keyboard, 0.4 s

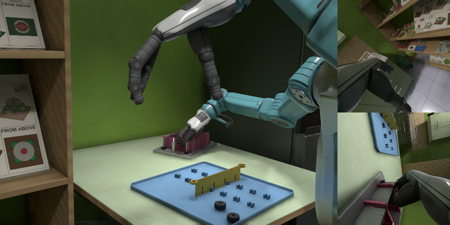R 63 354 1301, -54 81 21, -48 -10 -87, 3, tips 15 38 125, 22 55 125, 4 56 125. L 15 63 493, 1 100 0, 95 -1 31, 96, tips 15 12 123, 21 -106 124, 4 -106 125. Base. Camera 400, 1 18 98, 100 -3 0

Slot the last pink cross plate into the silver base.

R> z17 thumb 0 -9 0 index 0 10 0 middle 0 8 0
